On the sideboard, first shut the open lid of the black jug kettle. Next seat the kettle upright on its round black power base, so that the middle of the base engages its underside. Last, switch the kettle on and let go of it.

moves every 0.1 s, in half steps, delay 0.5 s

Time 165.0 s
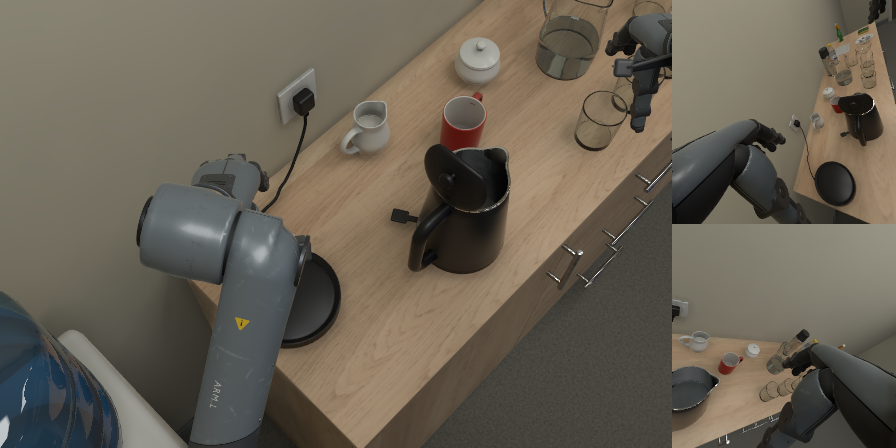C561 R587699403500600500502500600096t517487622i529606624m506607625r482607621e661681338 L471690351500600500497500400096t517513622i529394623m506393625r482393621e464708266

hold
R500494500 L500496500
R500484500e500484500 L500484500e500484500
R500468500e502466501 L501468498e500466500
R501454498e500454500 L501454498e500454500
R501444498e497452498 L501444498e501450506
R501448498e497454498 L501448498e501454506
R500456500e500458500 L500456500e500458503
R500462500e502460501 L499460502e500458500
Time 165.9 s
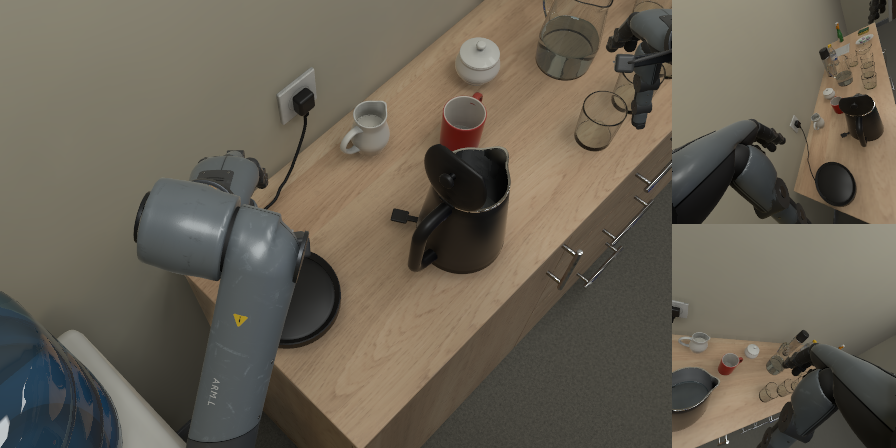C561 R586695403500600500502500600096t517487622i529606624m506607625r482607621e661677338 L471686351501600500497500400096t517513622i529394623m506393625r482393621e464704266

R500458500e500458500 L500458500e500456500
R500460500e500460500 L501460498e500460500
R501462498e502460501 L501462498e500460497
R501472498e506464502 L500470500e499464492
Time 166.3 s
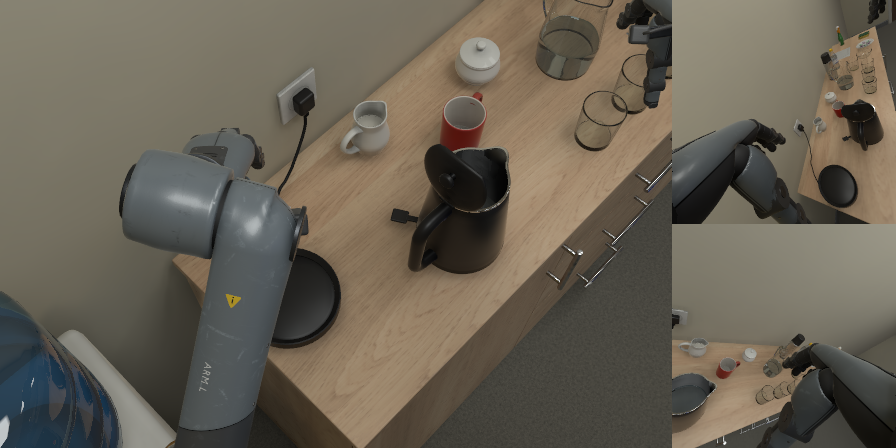C561 R587686403500600500502500600096t517487622i529606624m506607625r482607621e660670338 L471677351500600500497500400096t517513622i529394623m506393625r482393621e464696267

R502486501e504478501
hold
hold
hold
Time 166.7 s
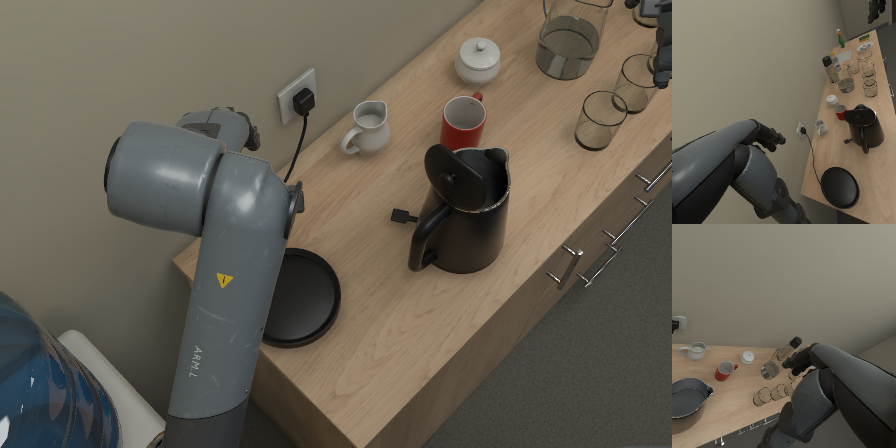C561 R587677403500600500502500600096t517487622i529606624m506607625r482607621e660661338 L471668351500600500497500400096t517513622i529394623m506393625r482393621e464687267

hold
L512516511505502494500t500498501i500502501m500502500r500502500e497516498
L522538524509506484500t500493502i499507501m500508500r501508500e494532491
L531560536514508478500t500489501i499511501m500512500r501512500e495540476
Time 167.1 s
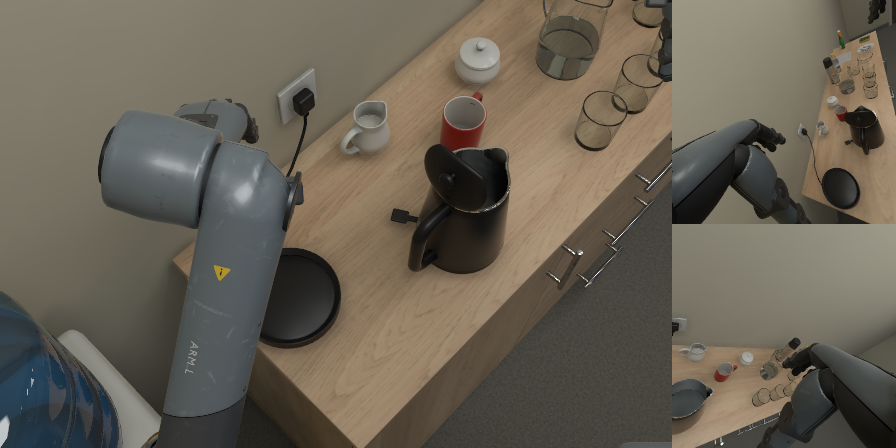C561 R587674403500600500502500600096t517487622i529606623m506607625r482607621e661656338 L471665351500600500497500400096t517513622i529394623m506393625r482393621e464683266

L534576544516508472500t500489501i499512500m500512500r501512500e498542466
L539582545517510471500t500488500i499511500m500512500r501512500
L542584544519510469500i499505500m500506500r501506500
L544584541519510469500t500492500i500504500r501506500
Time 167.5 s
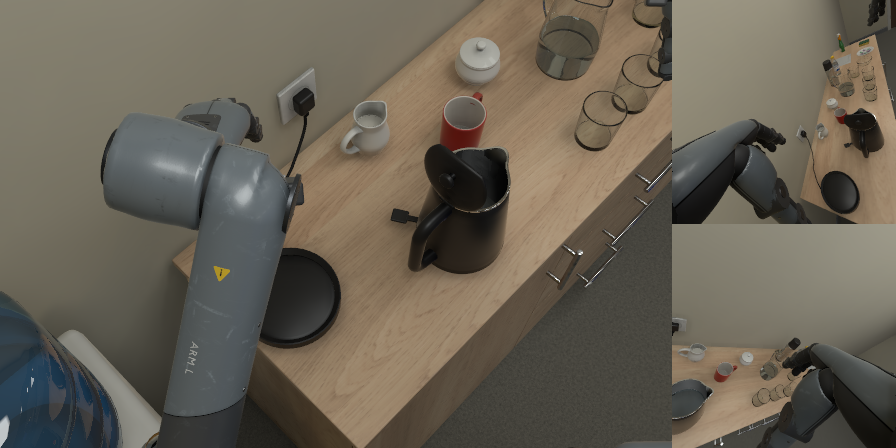C561 R587674403500600500502500600096t517487622i529606624m506607625r482607621e661656338 L473669354506600504495504400096t517510623i529397625m506396625r482396621e463686265

L545586540517510471500t500499500m500502500r500502500e503536472
L545588537517508471500t500498500m500501500r500503500
R500500500 L545590537516508469500t500487499i499507500m500505499
L548588536513506470500t500499500i500502500m500502500
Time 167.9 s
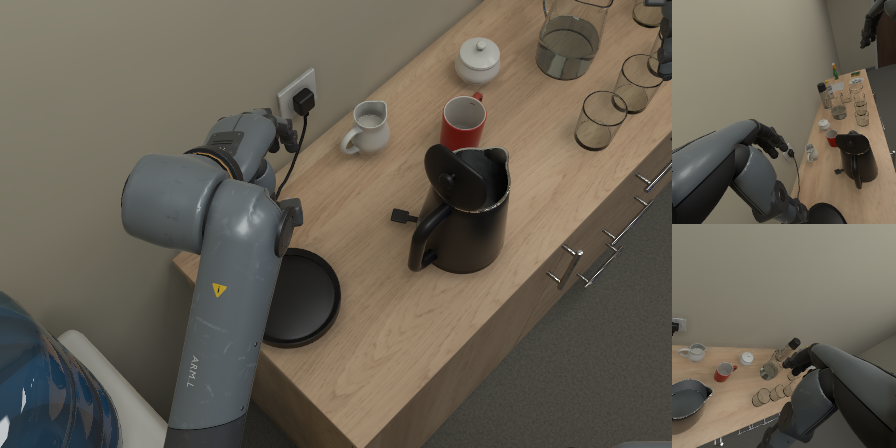C561 R587674403500600500502500600096t517487622i529606623m506607625r482607621e661656338 L480684363524596513491516402070t517497624i527411625m506410625r484410621e463692260

L549588535513506470500t500495500i500505500m500503500r500501500e502526501
L551586532513504470500t500505500i500499500
L554586531511502468500m500501500
L557584531509500469500i500498500
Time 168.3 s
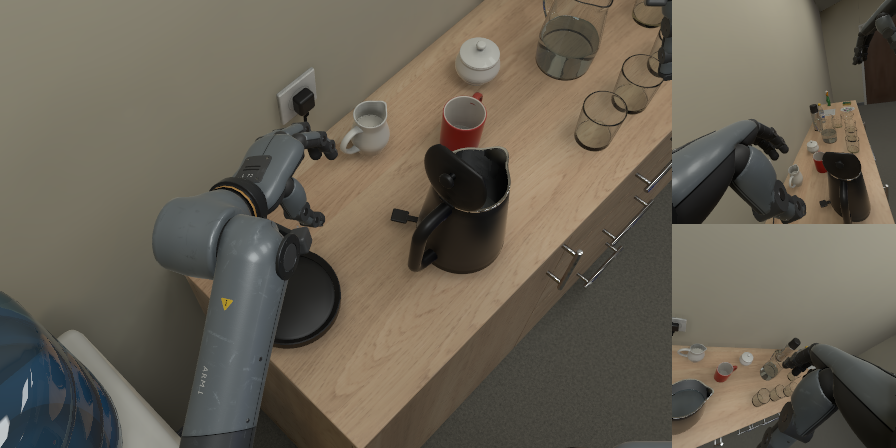C561 R587674403500600500502500600096t517487622i529606623m506607625r482607621e661656338 L492704373548585523489531406059t517490624i527415625m506413624r484414621e464703255

L557584534507498468500
L557580534507498468500
L559576532507496468500e517576531
L551562526503496472500e519566527
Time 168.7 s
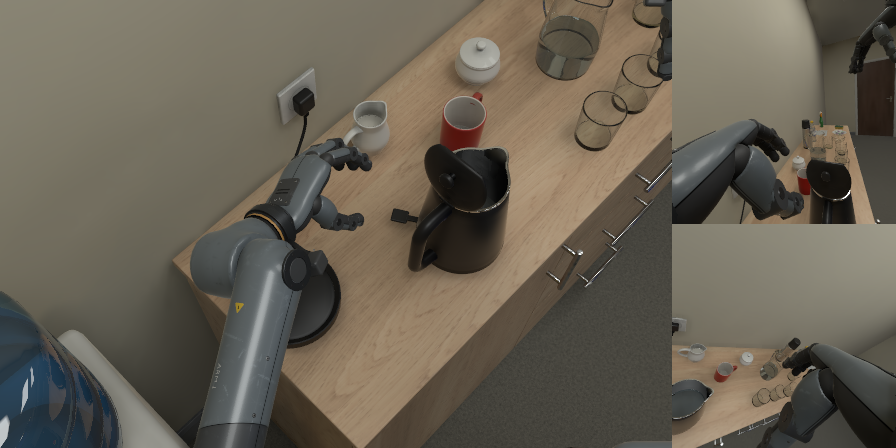C561 R587674403500600500502500600096t517487622i529606623m506607625r482607621e661656338 L504722380566569527494541409057t517490624i527417625m506416624r484415621e464710257

L537542518502496481500
L518522509
hold
L500500500500500500500
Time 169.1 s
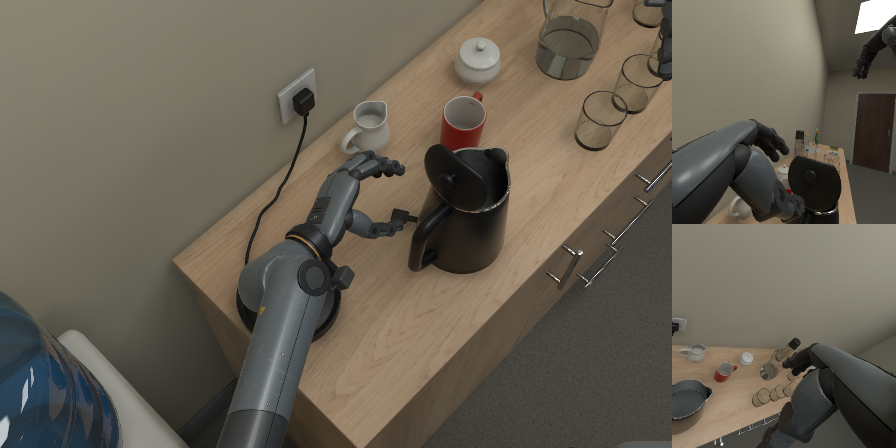C561 R586674403500600500502500600096t517487622i529606623m506607625r482607621e661656338 L517738388581550531506546412059t517491623i527416625m506416624r484415621e467724263

hold
L503500502
L517502518
L535502534500500503500
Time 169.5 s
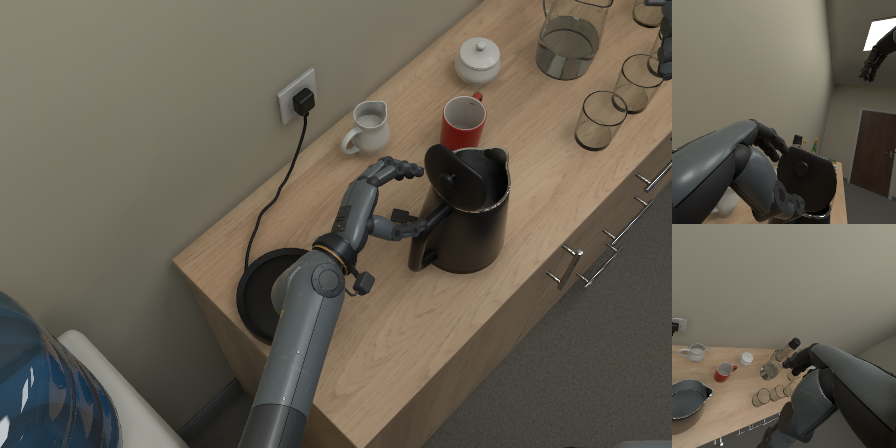C561 R587674403500600500502500600096t517487622i529606623m506607625r482607621e661656338 L522744390584543533511546412059t517491623i527416625m506416624r484415621e469731266

L548500542
L558496542499500504500
L562494540499500504500
L563496536499502504500
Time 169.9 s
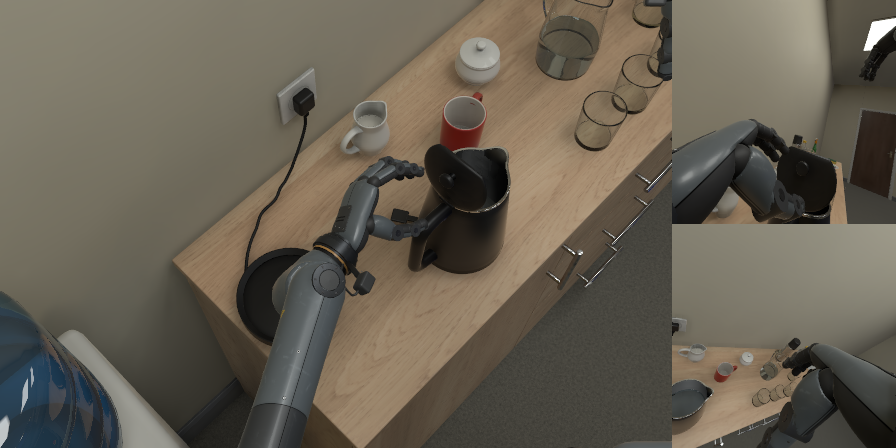C561 R587674403500600500502500600096t517487622i529606623m506607625r482607621e661656338 L522744391584542533511546412059t517491623i527416625m506416624r484415621e469731266

L562508534499500504500
L558520536498500506500
L552528537498500506500
L551532536499500504500
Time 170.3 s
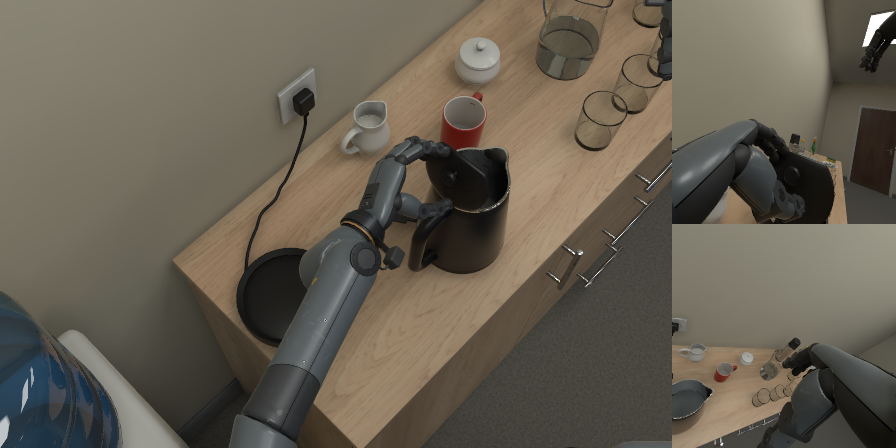C561 R587674403500600500502500600096t517487622i529606624m506607625r482607621e661656338 L533744400583545533510546412059t517491623i527416625m506416624r484415621e466726278

L549532532499500504500
L545530527
L531526519
L517526508499500502500
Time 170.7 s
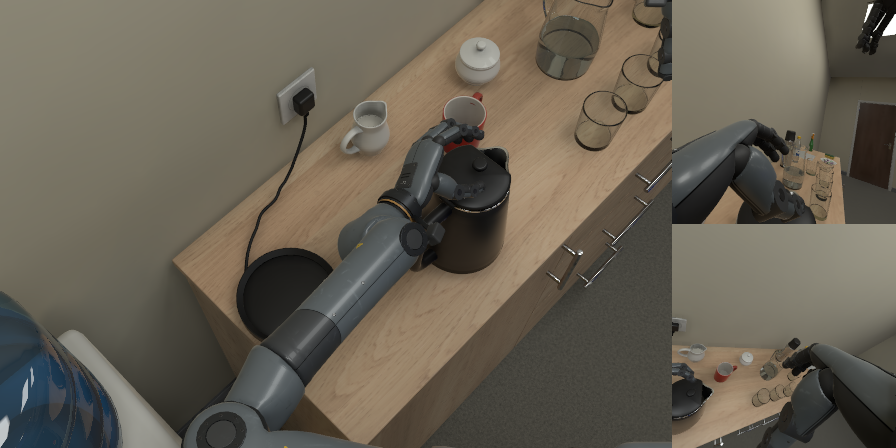C561 R587674403500600500502500600096t517487622i529606623m506607625r482607621e661656338 L548747409582548531507545411059t517491623i527416625m506416624r484415621e466712300

L504524501
L498524499
L498520499t497502500
Lt495504500
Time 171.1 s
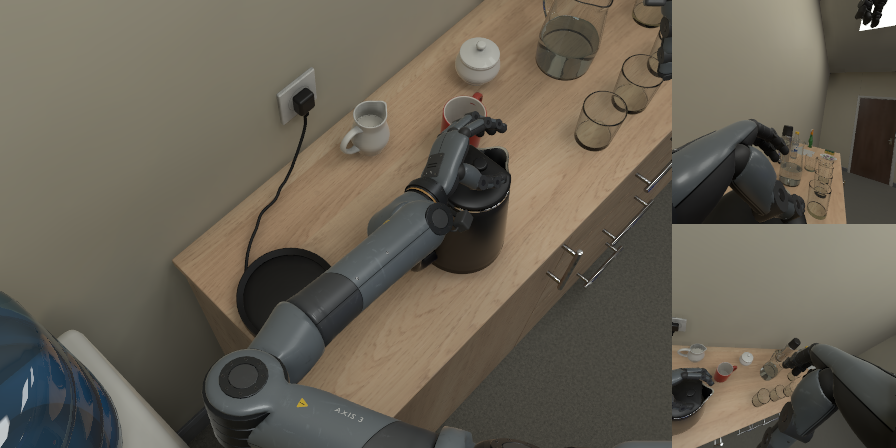C561 R587674403500600500502500600096t517487622i529606624m506607625r482607621e661656338 L557754415581549531506545411059t517491623i527416625m506416624r484415621e470713311

Lt494505500
Lt493506500
L498506499t493507500
L491494496502494494500t492507500
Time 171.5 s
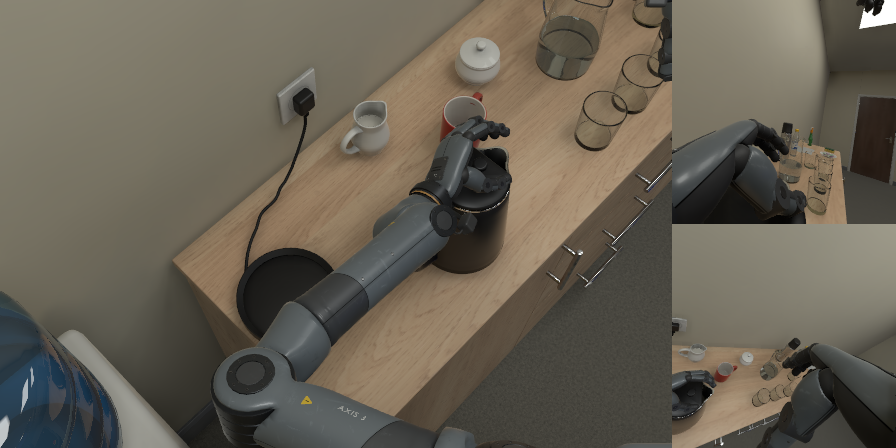C561 R586674403500600500502500600096t517487622i529606624m506607625r482607621e661656338 L557757415581550531506545411055t521487623i527416625m506416624r484415621e471716311

L479478491501488486500t491508499
L465466483501482478500t493508499e482510454
L460462477503478472500t498503500e483516447
L456470472503476470500t503498500e485520443
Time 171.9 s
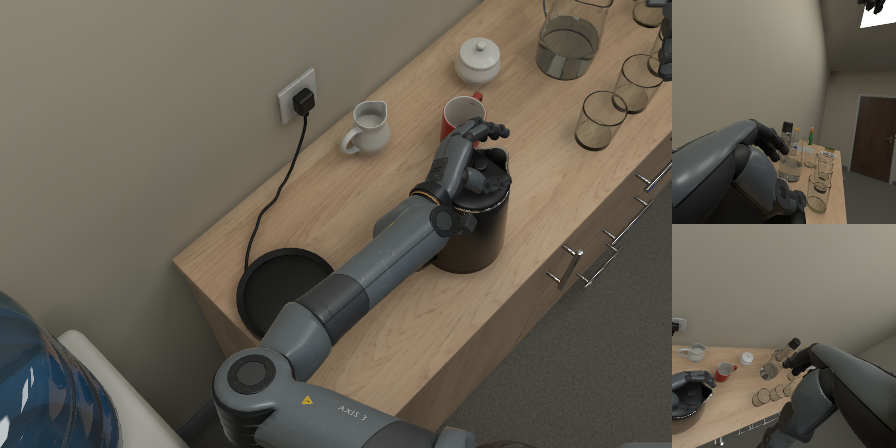C561 R587674403500600500502500600096t517487622i529606623m506607625r482607621e661656338 L557757415581550531506545411055t521487624i527416625m506416624r484415621e471716311

L457480470504478468500t504496500
L457494467503478467500t504497500
L458508466503480467500
L459520464503482467500
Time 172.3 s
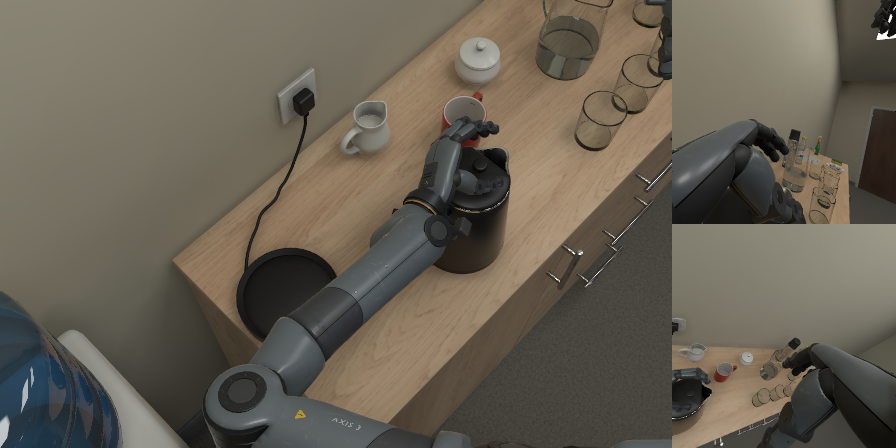C561 R587674404500600500502500600096t517487622i529606623m506607625r482607621e661656338 L551751413583537541524543413063t512495623i527416625m506416624r484415621e468717303

L461532463502482464500
L463542462502484464500
L466552462501484466500t500496500i500503500m500503500r500503500
L472558464499484464500i500502500m500501500r500505500
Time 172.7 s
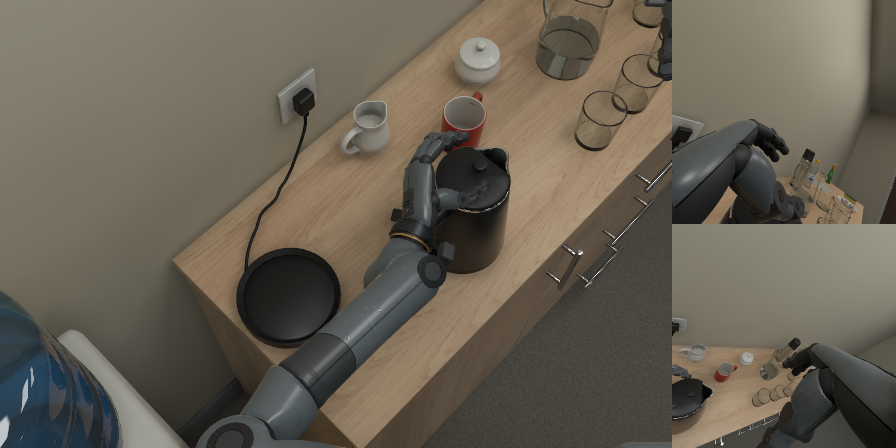C561 R587674403500600500502500600096t517487622i529606624m506607625r482607621e661656338 L541749406581517555547536420059t517492623i527416625m506416624r484415621e467723291

L477564467498486466500t500487500i499507500m500503500
L483566472497486468500t500499500i500501500m500501500
L488564476499488469500t500490499i500506499m500504499
L493554482499490474500t500503500i500499500m500502500
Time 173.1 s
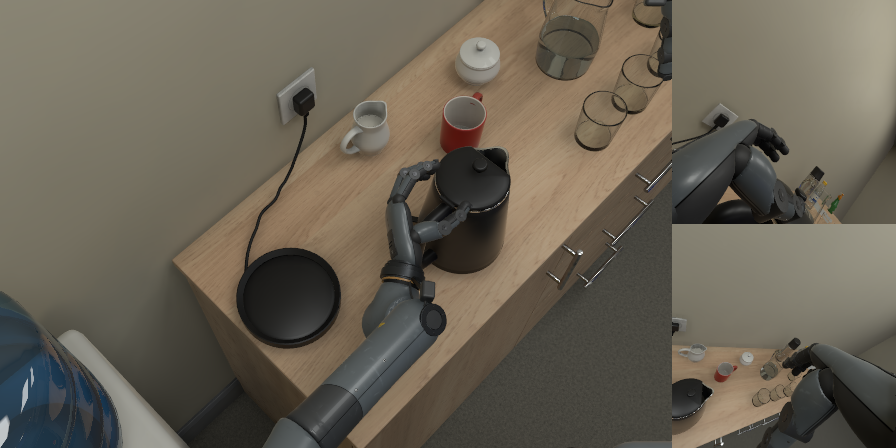C561 R587674403500600500502500600096t517487622i529606623m506607625r482607621e661656338 L534755399577498564562525426059t517492623i527416625m506416624r484415621e469732282

L496538489496492482500i500499500
L498520496497496490500
L500508497
hold
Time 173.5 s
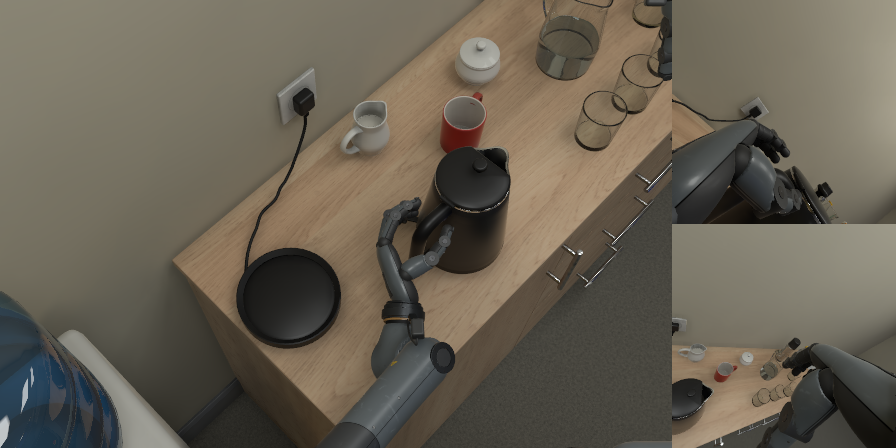C561 R587674403500600500502500600096t517487622i529606623m506607625r482607621e661656338 L528770393565479573575504434047t517483623i526421625m506419624r484420621e477745273

hold
L507502510t500497500i500503500m500503500r500503500e502502511
L514502518t500491500i499508500m500508500r501508500e507510520
L516504522500498500500t500488500i499512500m500512500r501512500e511514518
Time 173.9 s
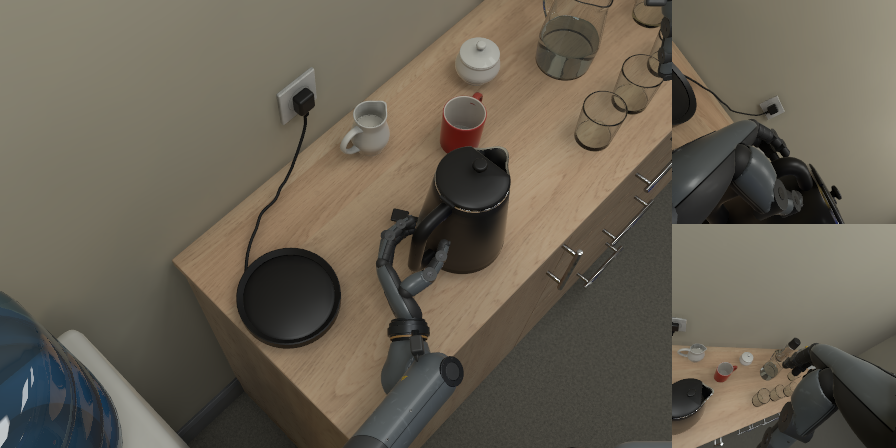C561 R587674403500600500502500600096t517487622i529606623m506607625r482607621e661656338 L527775391561474575577497437049t517486623i527420625m506420624r484420621e480749272

L513504520498496499500t500489500i499512500m500512500r501512500
L509500514498490499500t500490500i499512500m500512500r501512500
L503498510497486498500t500491500i499511500m500511500r501511500
L501496508497484498500t500491500i499505500m500505500r501506500
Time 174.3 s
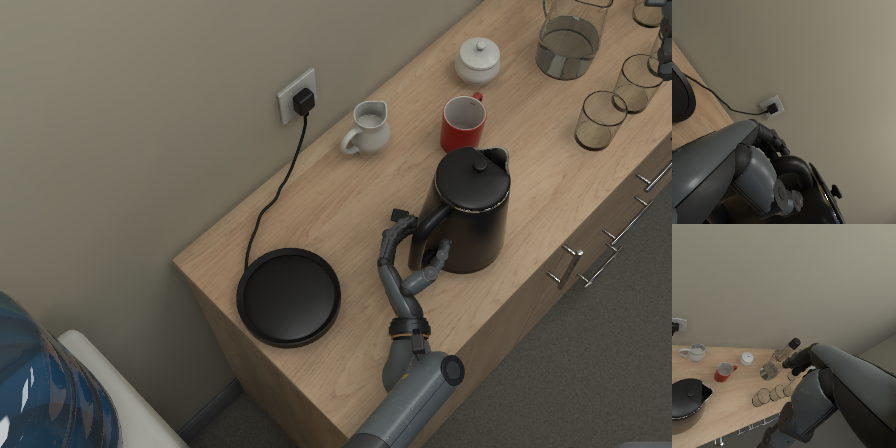C561 R587674403500600500502500600096t517487622i529606624m506607625r482607621e661656338 L529775393561474575577497436043t517483623i526424625m506423624r485423621e481749274

L502496507497484498500t500497500i500504500m500504500r500504500
L502498504t500499500i500501500m500501500
L500500503498496499500t501496499i500505499m500503500
Lt501489497i499507498m500504499
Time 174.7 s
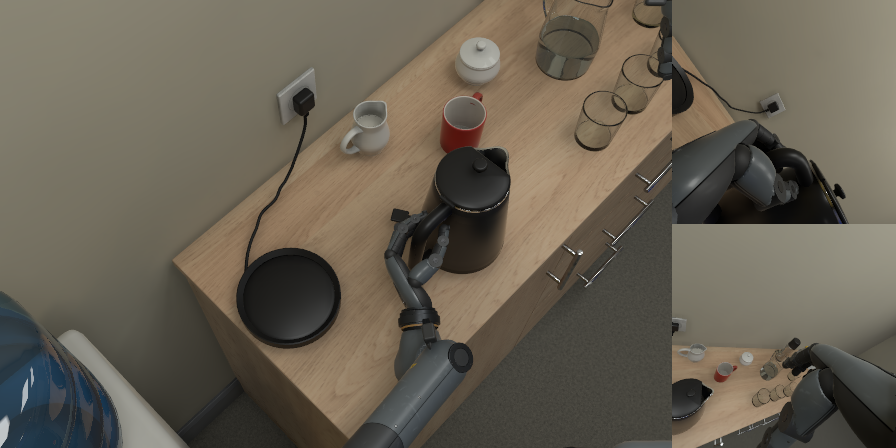C561 R587674403500600500502500600096t517487622i529606624m506607625r482607621e661656338 L531776396557474578580496441017t517471624i525437625m506437625r486437621e483752276

Lt502483494i499511496m500506498r501506500
Lt503477490i499513494m500508496
Lt502483492i499511495m500505497
Lt502492497i499507498m500501500
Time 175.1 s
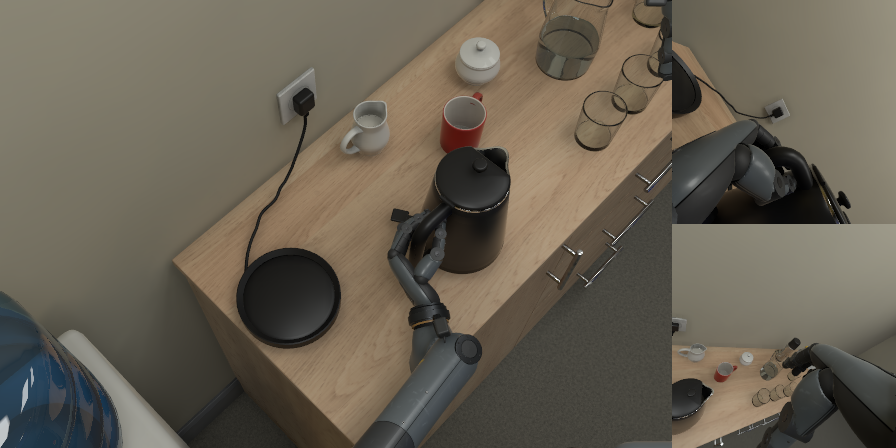C561 R587674403500600500502500600096t517487622i529606623m506607625r482607621e661656338 L531776398549475584585493448006t517465623i524443625m506442625r487443621e487755275

Lt500505503i500500502m500501502
Lt500504503m500501502
Lt500502502i500499500
Lt501498499i500505498m500500499r500504500
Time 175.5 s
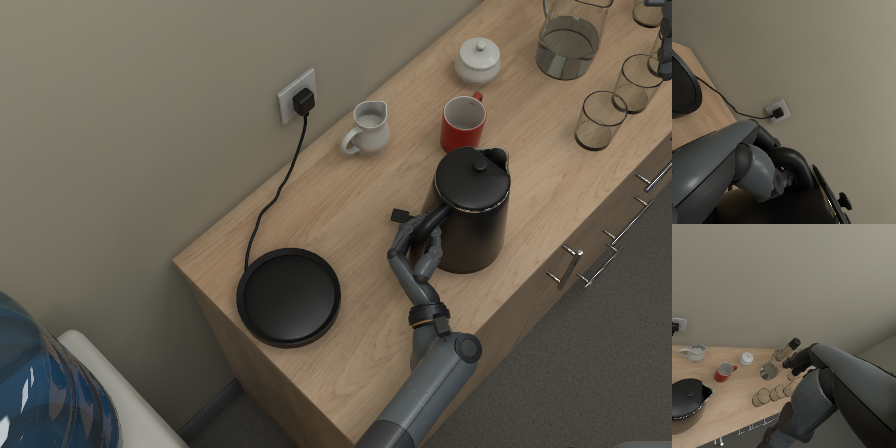C561 R587674403500600500502500600096t517487622i529606623m506607625r482607621e661656338 L530776398549475584585493448000t516455620i524447623m506448622r487448621e487755275

Lt502487495i499510496m500503498
Lt503477489i499516493m500508496r500499499
L501498498501500498500t504475488i499518492r500501499
L501488498505500494500r500501500
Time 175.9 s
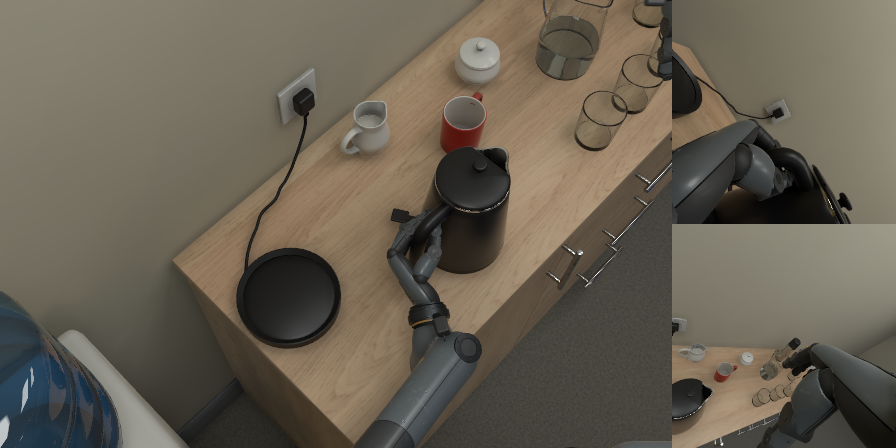C561 R586674403500600500502500600096t517487622i529606623m506607625r482607621e661656338 L530776398549475584585493448000t516459623i524446625m506448625r487449621e487755276

L500478497507500488500
L498466499511498483500
L498452499514498478500
L498448499514498475500
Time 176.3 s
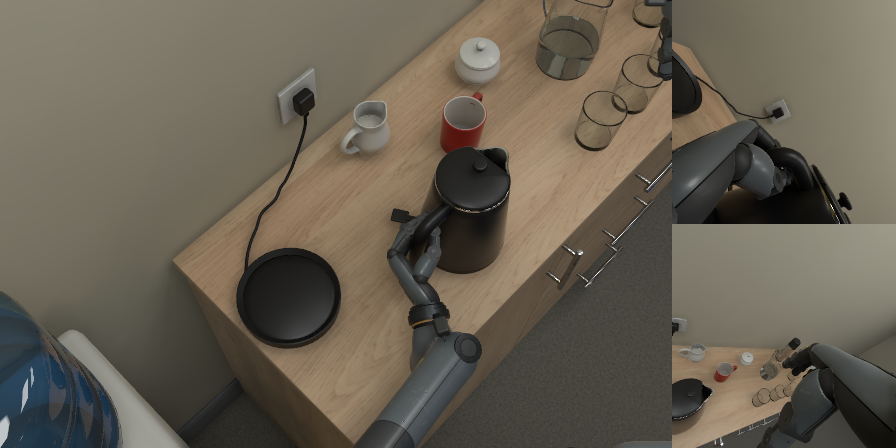C561 R587674403500600500502500600096t517487622i529606623m506607625r482607621e661656338 L530775398549475584585493448000t516455622i524448624m506450624r487450621e487755275

L500452497514498475500i499516493r500504498
L500454500514500478500
L502460501511500483500t508478490
L503472502507500488500r500501500
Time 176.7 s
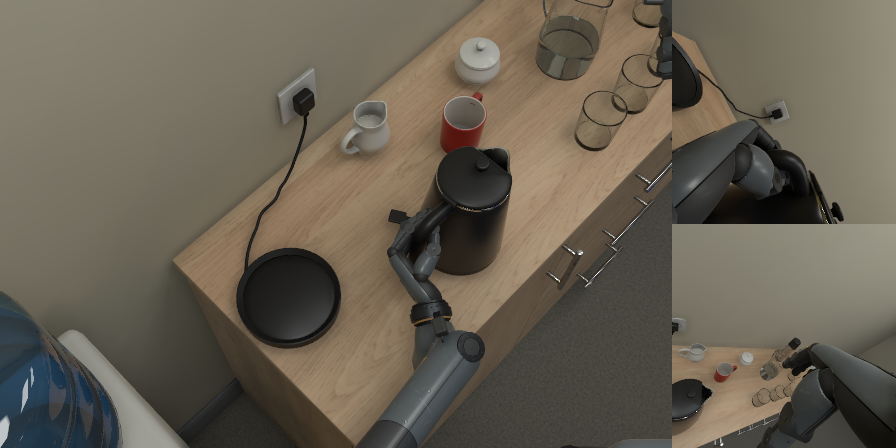C561 R587674404500600500502500600096t517487622i529606624m506607625r482607621e661656338 L530771398546466582585487448000t514455621i524449624m506449624r487452621e487756275

L503486500t509477489r500499501
L501494498
Lt509478490
L502490497503500492500t510478490
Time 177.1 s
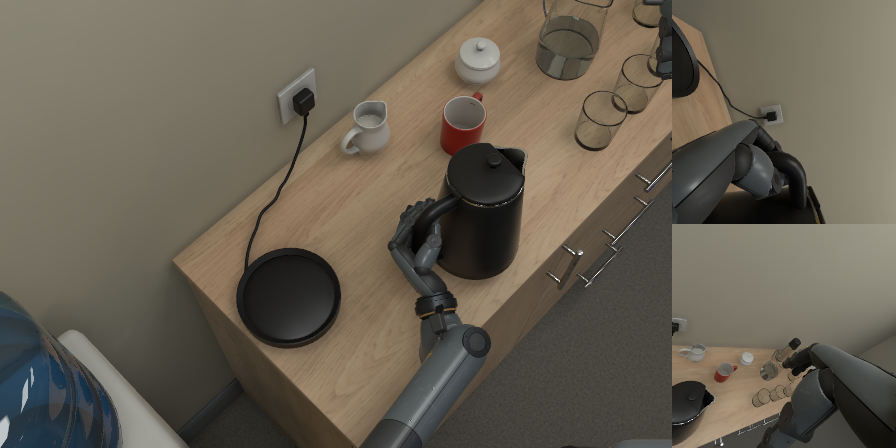C561 R586674404500600500502500600096t517487622i529606623m506607625r482607621e661656338 L529763398540454580583480447000t513455621i524451624m506448625r488455620e489757275

L502490497504500491500t510477489
L494492495504496491500
L477494487502488494500r500501499e499498492
L457492474501478496500
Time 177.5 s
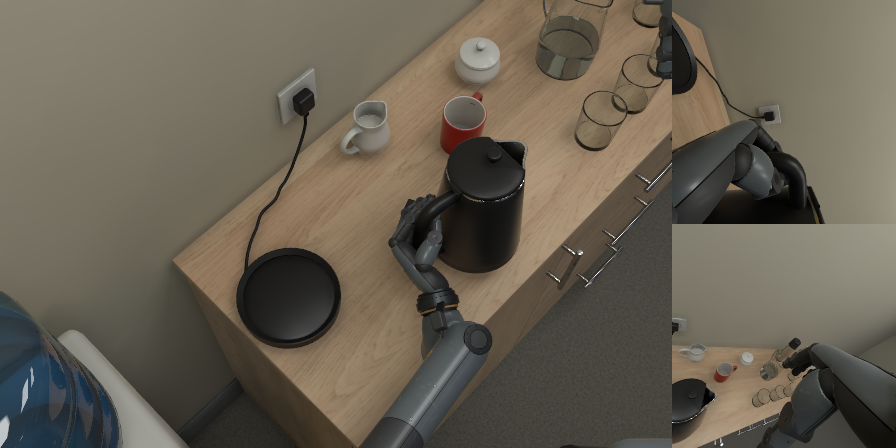C561 R586674404500600500502500600096t517487622i529606623m506607625r482607621e661656338 L529762398539453579582479447000t513455621i524451624m506448625r488454620e489757275

L441490465501470496500t511477489i499515493
L432488461501466496500r500499500
L429486458501464496500
L429484458502464494500
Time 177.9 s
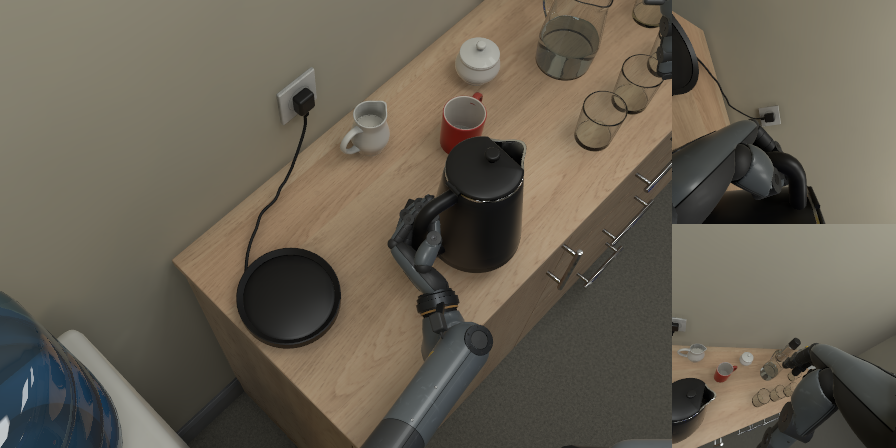C561 R587674404500600500502500600096t517487622i529606623m506607625r482607621e661656338 L527762397536452580584479450000t513455621i524451624m506448625r488455620e489757274

L427482457505464494500e505498471
L426480456505464494500i499515492
L424480457504464495500t512477489
L426480456504464495500r500499500
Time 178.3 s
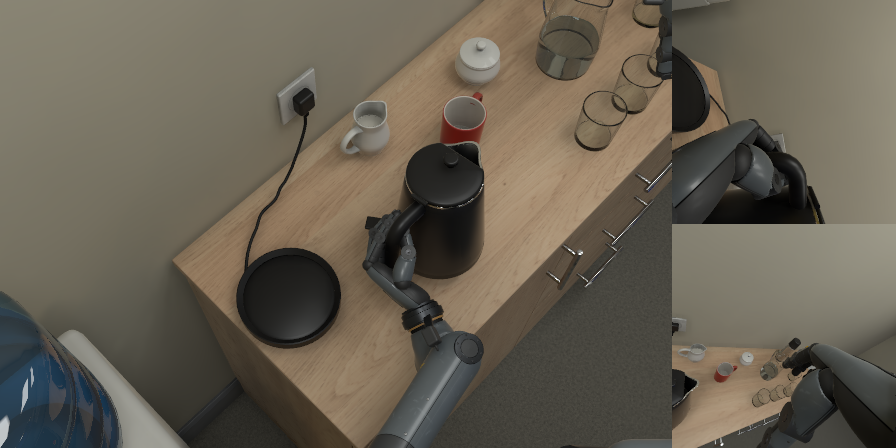C561 R586674404500600500502500600096t517487622i529606623m506607625r482607621e661656338 L514761390519454587593480469000t513455621i524451624m506448625r488454620e489757268

L424478455506464495500
L424480455506464495500e507502485
L425484453505464496500
L432492453507466498500
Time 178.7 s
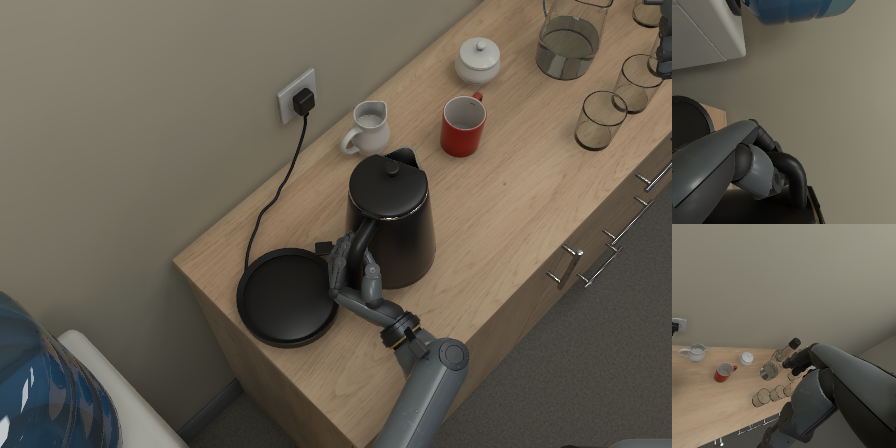C561 R586674404500600500502500600096t517487622i529606623m506607625r482607621e661656338 L495759380493455589598479498000t513455621i524452624m506448625r487454620e491756259

L440502454508466496500t513477488
L454512458507470498500
L477518467507476498500
L493514480507486498500t513477489
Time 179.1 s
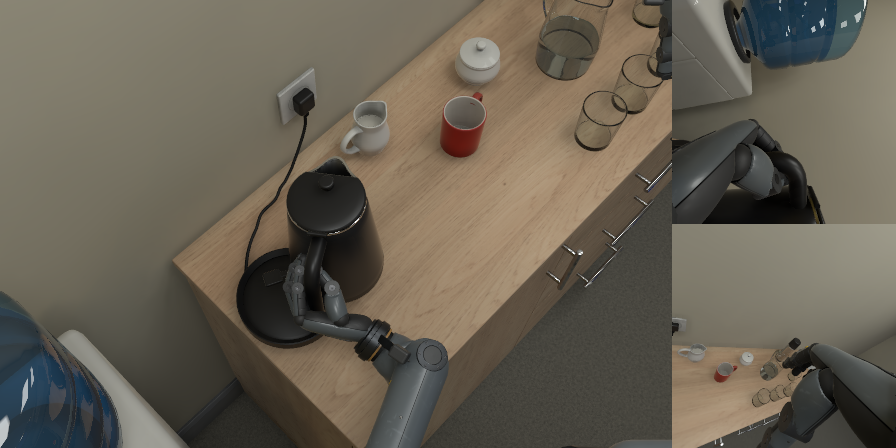C561 R586674404500600500502500600096t517487622i529606623m506607625r482607621e661656338 L477757370469456584595480524000t513455621i524452624m506448625r487453620e492756255

L500502493507494498500i499515493
hold
Lr500499501
L503492500510500500500t514476488
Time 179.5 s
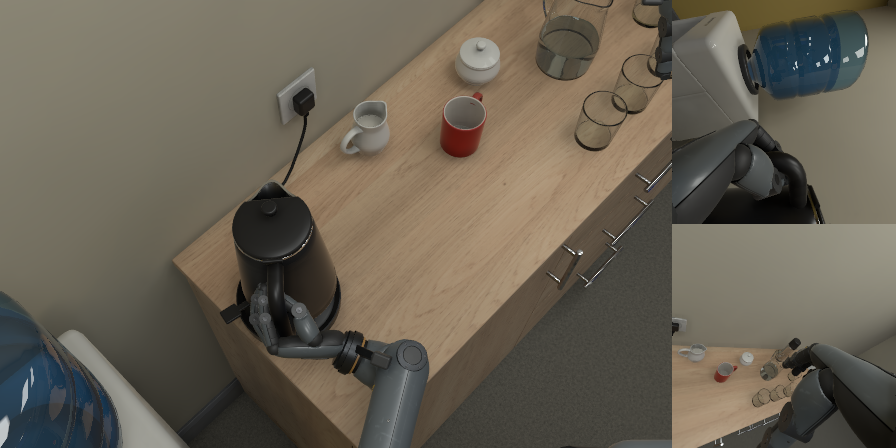C561 R586674404500600500502500600096t517487622i529606623m506607625r482607621e661656338 L467760362453456577588480542000t514454621i524452624m506448625r487453620e495757253

hold
L503492500510502500500r500502499
hold
L501490498509500502500
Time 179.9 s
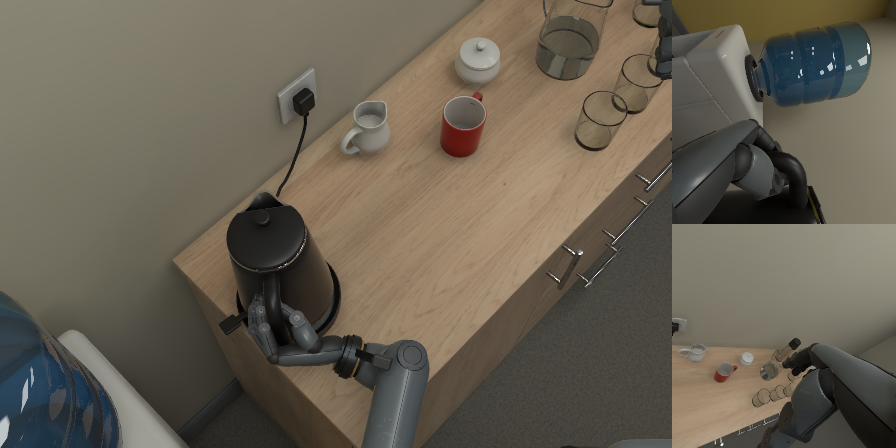C561 R586674404500600500502500600096t517487622i529606623m506607625r482607621e661656338 L466762360449456574586479546000t514455621i524452624m506448625r487452620e497759253

Lr500500501
Lr500499501
L504498498t515476488
L506510499r500502499
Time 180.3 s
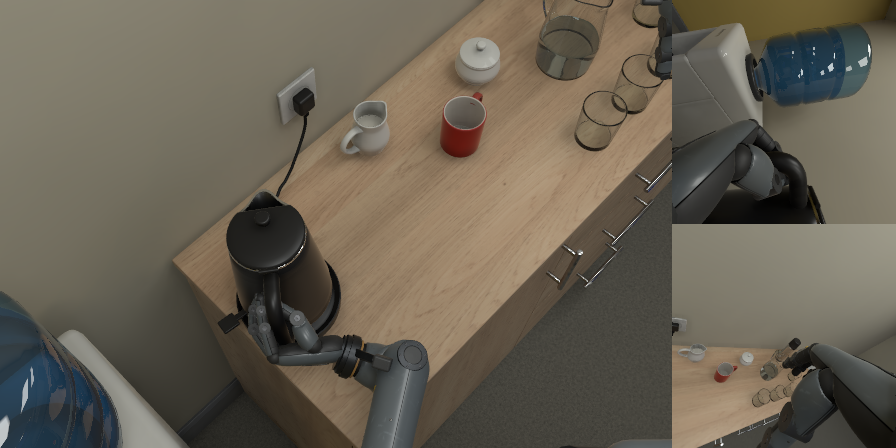C561 R586674404500600500502500600096t517487622i529606623m506607625r482607621e661656338 L466762360450455574587479546000t514455621i524452624m506448625r487452620e497759254

L504516498e500502507
L503514500i499516492r500501500
L504510498
L505508496509500502500
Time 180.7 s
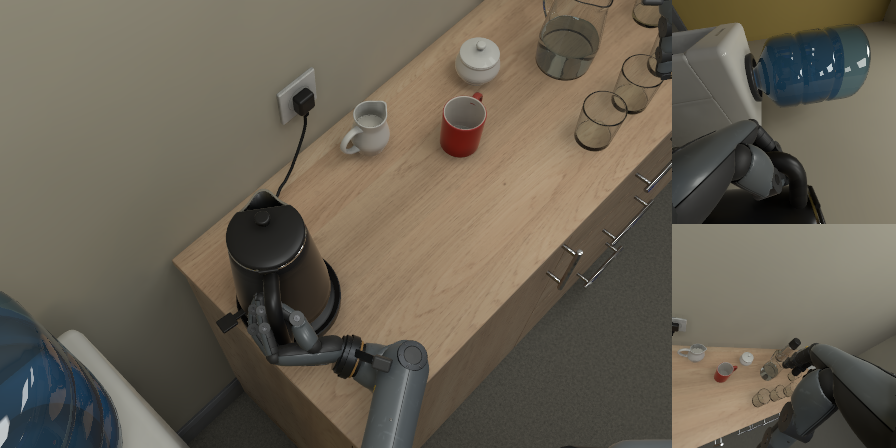C561 R586674404500600500502500600096t517487622i529606623m506607625r482607621e661656338 L466762360450454574587480546000t514455621i524452624m506448625r487452621e497759254

L506506495509500504500
L512504494509500504500
L512502494509500504500t516476488
L512500494508500506500
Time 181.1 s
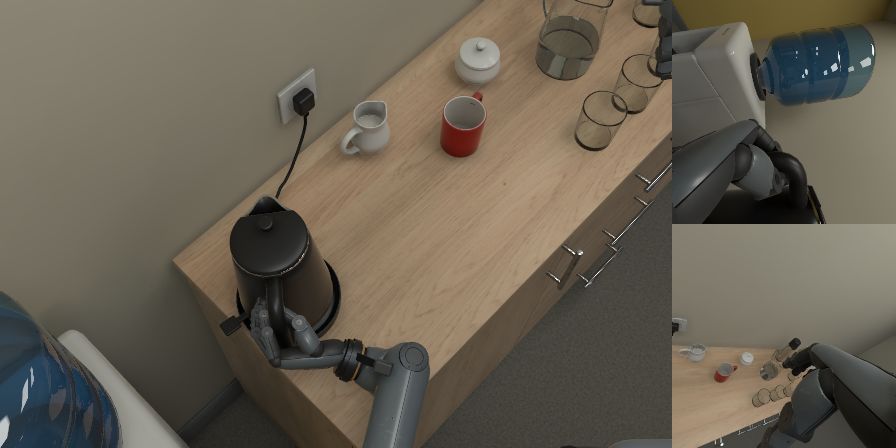C561 R586674404500600500502500600096t517487622i529606624m506607625r482607621e661656338 L466767360451454574587480546000t514455621i524452624m506448625r487453621e497760255

L509500494509500504500
hold
hold
L503496500
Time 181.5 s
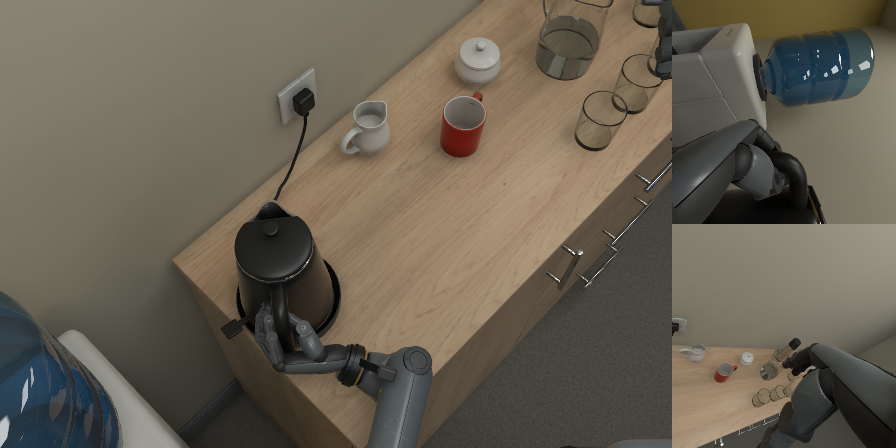C561 R586674404500600500502500600096t517487622i529606624m506607625r482607621e661656338 L468770359452451573587483545000t514455621i524452624m506448625r487453621e499761256

hold
L502502497497500500500t509488495i499508496m500504498
L502506497t499500500i500501500m500501500
L504508495498500499500t500501500i500499500m500499500r500499500
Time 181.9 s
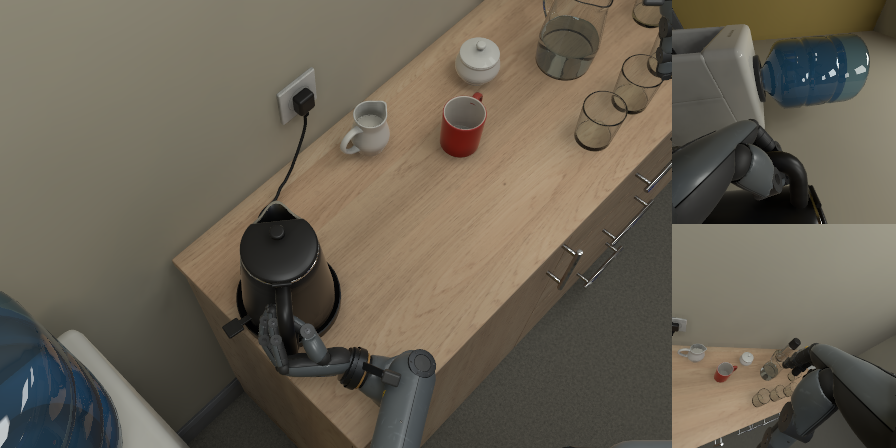C561 R586674404500600500502500600096t517487622i529606624m506607625r482607621e661656338 L469770358454449572588484545000t515455621i524451624m506449625r487453621e499761256

L504510495498500499500t500502500m500498500r500498500
L502512497t501502500i500498500m500498500r500497500
L502510497497500500500t501502500i500497500m500497500r500496500
L501506498494504501500t502511501i501489501m500493500r499488500
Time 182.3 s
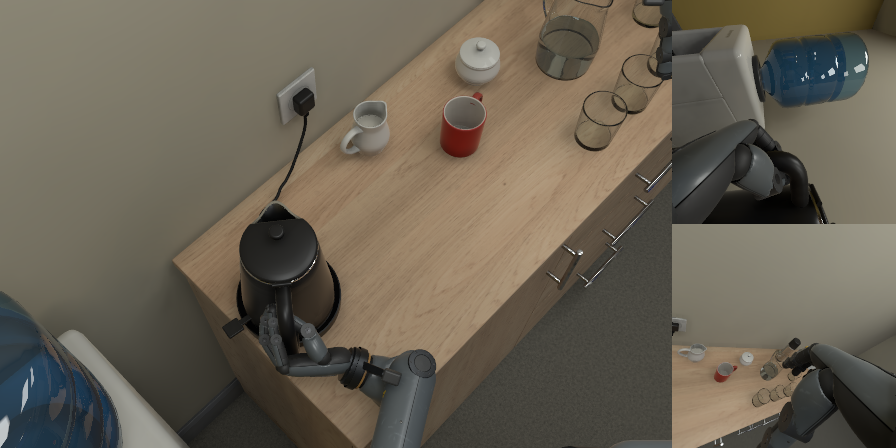C561 R586674404500600500502500600096t517487622i529606623m506607625r482607621e661656338 L469770359454450573588485546000t515456621i524450624m506448625r487453621e499761256

L501504498490510500500t502518502i501487501m500486500r499483501
L503500500484516501500t502521502i501485500m500482500r498482500
L504498501479522501500t501519501i501485500m500487500r498483500
L505496504478526503500t500511500i501486499m500489499r499488500e458456466
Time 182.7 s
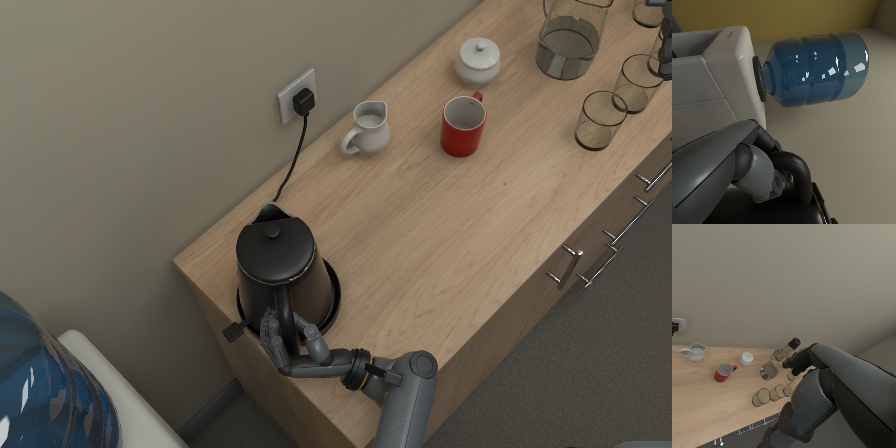C561 R587674403500600500502500600096t517487622i529606624m506607625r482607621e661656338 L470772358453451574588486546000t514459621i524448625m506446625r487450621e500761256

L505496504476528502500t500505500i501491500r499492500
L506496499476524502500m500496500
L507496488480518503500
L508496473484512501500
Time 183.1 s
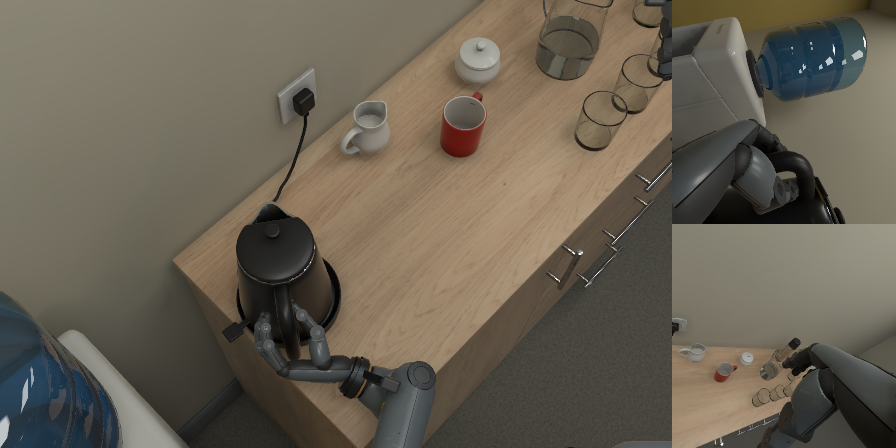C561 R587674403500600500502500600096t517487622i529606624m506607625r482607621e661656338 L471773359463460584592491537034t517480624i526431625m506428625r485430621e496757251

L509496459486508499500
L509498449486504499500
L508498446486502502500e490452460
L499500442486500502500e489448462
